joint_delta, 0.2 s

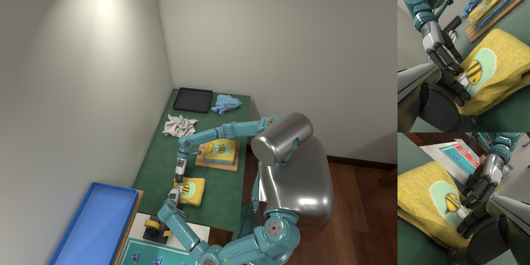R joints 57 23 -47 76 80 -67 -51, 554 -70 21, 2 14 -99, 17 98 14, 27, tips 15 26 124, 21 68 125, 4 68 125. L joints 58 23 -50 77 80 -65 -49, 551 61 19, 2 -14 -99, -17 98 -14, 27, tips 15 -26 124, 21 -68 125, 4 -68 125. Torso joints 246. Base. Camera 291 481 1195, 15 -60 -78, -98 -18 -5

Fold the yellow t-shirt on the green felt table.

R499499500497500501498501t500500500i500500500m500500500 L499499499498499501499499t500499500i500500500m500500500
